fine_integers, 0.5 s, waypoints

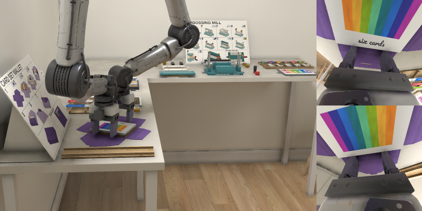R -58 1 824, 0 -1 -100, 100 8 0, 60. L -70 146 824, 0 1 -100, -100 -8 0, 60. Base. Camera 707 -1215 1384, -39 87 -31, 91 42 1
-5767,125,82367,21270,23049,-134,6018,-6957,14569,82383,-23031,21293,47,6012,0,0,0

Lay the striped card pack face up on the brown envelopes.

-5978,-430,82916,21283,23167,-53,2002,-6617,15037,82851,-23073,21319,-87,2001,-16,24,1
